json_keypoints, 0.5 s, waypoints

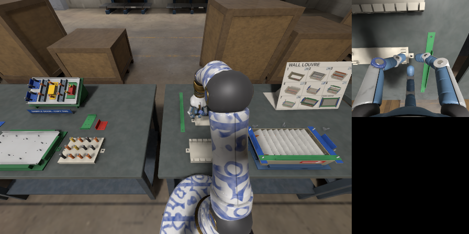R 541 33 973, 1 0 -100, 52 86 0, 24, tips 0 -20 147, 17 10 146, -17 10 146. Base. Head 0 49. Camera 18 151 1545, 66 0 -75, 0 -100 0
{"arm": {"points": [539.6, 33.2, 1092.9, 529.2, 13.9, 972.9, 552.1, 51.8, 973.0], "thumb": [0.0, -20.1, 146.9], "index": [17.1, 10.3, 146.5], "middle": [-17.5, 10.5, 146.5]}, "base": [0.0, 0.0, 0.000], "head": [0.002, 0.851]}

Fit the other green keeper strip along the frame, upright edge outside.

{"arm": {"points": [572.5, 99.7, 1088.8, 573.9, 77.7, 968.8, 574.2, 122.2, 968.9], "thumb": [0.0, -20.4, 147.0], "index": [17.4, 10.3, 146.2], "middle": [-18.0, 11.0, 145.9]}, "base": [0.0, 0.1, 0.000]}
